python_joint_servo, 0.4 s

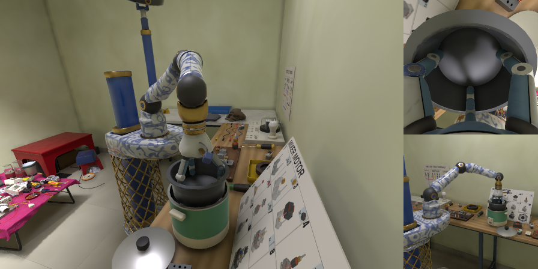R joints 5 54 -51 73 41 72 103, 534 -301 172, -1 1 -100, -94 -35 0, 108, tips 0 -64 148, 54 29 151, -52 29 151. Torso joints 559. Base. Camera 787 -667 467, -50 80 -33, 85 52 -5
arm.servo_j([0.088, 0.939, -0.886, 1.277, 0.720, 1.261, 1.794])
arm.gripper.move(0.108)
arm.move_thumb(0.000, -0.064, 0.148)
arm.move_index(0.054, 0.029, 0.151)
arm.move_middle(-0.052, 0.029, 0.151)
torso.move(0.559)
base.move(0.000, 0.000, 0.000)

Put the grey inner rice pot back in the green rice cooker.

arm.servo_j([0.098, 0.988, -0.846, 1.322, 0.756, 1.162, 1.763])
arm.gripper.move(0.142)
arm.move_thumb(0.000, -0.102, 0.133)
arm.move_index(0.098, 0.060, 0.123)
arm.move_middle(-0.098, 0.060, 0.123)
